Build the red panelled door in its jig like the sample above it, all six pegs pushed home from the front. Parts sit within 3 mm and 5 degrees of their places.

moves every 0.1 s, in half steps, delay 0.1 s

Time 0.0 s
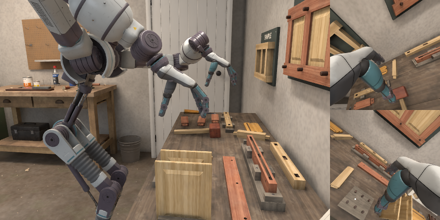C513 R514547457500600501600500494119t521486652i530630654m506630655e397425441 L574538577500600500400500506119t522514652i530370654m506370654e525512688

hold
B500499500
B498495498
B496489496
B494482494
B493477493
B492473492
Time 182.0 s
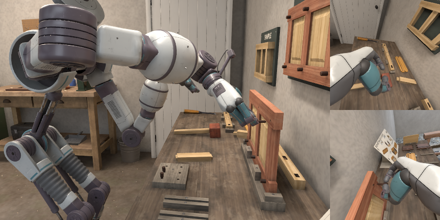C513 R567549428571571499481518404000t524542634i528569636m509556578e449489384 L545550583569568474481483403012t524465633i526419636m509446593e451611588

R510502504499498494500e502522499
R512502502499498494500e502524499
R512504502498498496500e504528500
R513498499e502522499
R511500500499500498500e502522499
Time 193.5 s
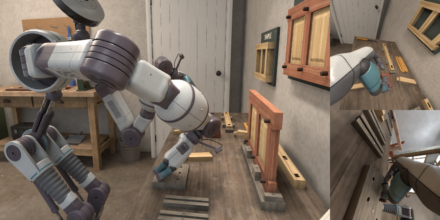C513 R494606455445576533450502413000t524543634i527569637m508554593e467502398 L545550583569568474481483403012t524465633i526419636m509446593e451611588

R500484500t501506496i501494495m500499496
R500468500
R500454500t501508497i502493496m500500496
R500450500m501500496
R500460500i501493497m501500496
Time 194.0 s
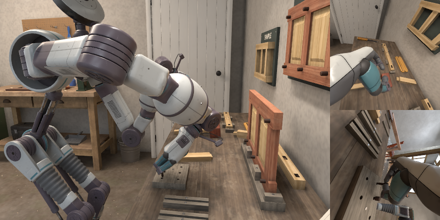C513 R494598455445577533450502413000t524542634i528569636m508554588e466499397 L545550583569568474481483403012t524465633i526419636m509446593e451611588

R500478500m500500496
hold
Rm500500496
hold
R500500500500498500500t501508496i502491495m500501497
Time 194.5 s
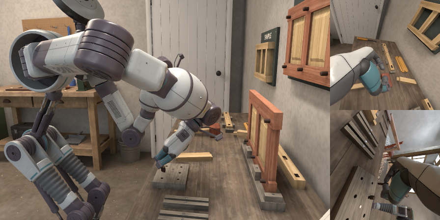C513 R494594455445576533450502413000t524543634i527570636m509554582e465496396 L545551583569568474481483403012t524465633i526419636m509446593e451611588

R501498502504494500500t501510495i502490494m500501498
R503498503508490499500i502489494m500501498
R504494505513484499500t501511495m500501498
R505492507519476498500e501492502
R506490508523470499500
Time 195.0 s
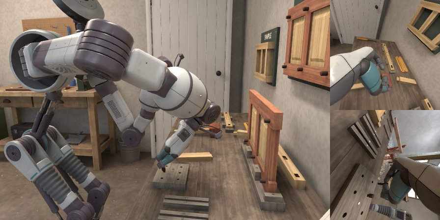C513 R495594456442574533458508410000t524543634i527570636m509555579e465496396 L545550583569568474481483403012t524465633i526419636m509446593e451611588

R508490509523468499500
R507490510523470499500
R508490508523470499500
R508490508525470498500
R507490510525468498500
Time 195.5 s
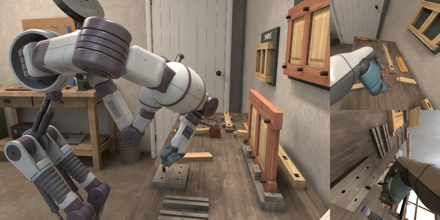C513 R496590458433568531487530405000t524543634i527570636m509556578e463495395 L545551583569568474481483403012t524465633i526419636m509446593e451611588

R507490510525468498500
R507488510525468498500
R507488510525470498500e490494491
R507488510525470498500e494490496
R507488510523470499500e493496494
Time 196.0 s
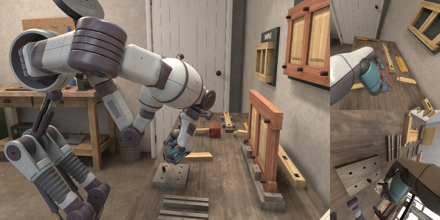C513 R498588460427563526511548413000t524543634i527570636m509556578e462495393 L545550583569568474481483403012t524465633i526419636m509446593e451611588

R507490510523470499500e492504492
R507490510525468498500e489504489
R507488510525468498500e490500491
R507488510523468499500
R508490509521468498500
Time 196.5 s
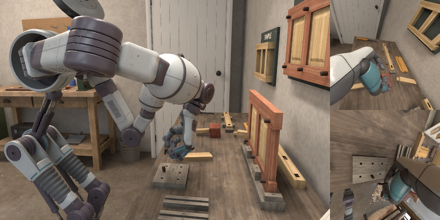C513 R499584463421559516536566434000t524543634i527570636m509556578e460494391 L545550583569568474481483403012t524465633i526419636m509446593e451611588

R511490511519466498500
R514488512514466498500
R514488512510464498500
R514488513510462498500e514492513
R516488513510462498500e515488515
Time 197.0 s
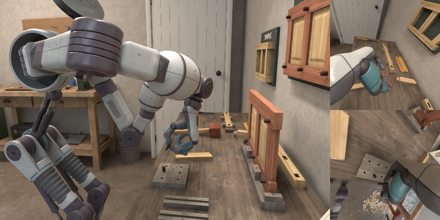C513 R502582465419559499553572454000t524543634i527570636m509556578e460495392 L545550583569568474481483403012t524465633i526419636m509446593e450611588

R515488511510462498500
R515488511510462498500i503488493
R513490510510462498500
R511490511508462499500
R513488510508462499500
